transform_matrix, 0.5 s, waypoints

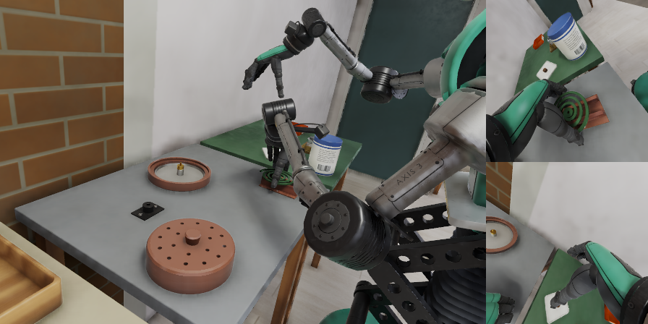R 579 -119 232, 0 1 -100, 100 0 0, 96, tips 15 -12 123, 21 106 124, 4 106 125, -13 107 122, -28 104 102. L 442 -26 32, 0 0 -100, -19 98 0, 96, tips 15 11 123, 21 -104 125, 4 -106 125, -13 -106 122, -28 -104 102. Camera 182 714 372, 42 -82 -38, -85 -50 15
right matrix: -0.001 1.000 -0.002 0.579 1.000 0.001 0.010 -0.119 0.010 -0.002 -1.000 0.232; gripper: 0.096; thumb: 0.015 -0.012 0.123; index: 0.021 0.106 0.124; middle: 0.004 0.106 0.125; ring: -0.013 0.107 0.122; little: -0.028 0.104 0.102
left matrix: -0.983 -0.185 -0.001 0.442 -0.185 0.983 -0.002 -0.026 0.001 -0.002 -1.000 0.032; gripper: 0.096; thumb: 0.015 0.011 0.123; index: 0.021 -0.104 0.125; middle: 0.004 -0.106 0.125; ring: -0.013 -0.106 0.122; little: -0.028 -0.104 0.102

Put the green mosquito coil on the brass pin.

left matrix: -0.983 -0.186 -0.001 0.442 -0.186 0.983 -0.003 -0.026 0.001 -0.002 -1.000 0.032; gripper: 0.077; thumb: 0.015 -0.003 0.126; index: 0.021 -0.096 0.126; middle: 0.004 -0.100 0.125; ring: -0.013 -0.096 0.122; little: -0.027 -0.097 0.106
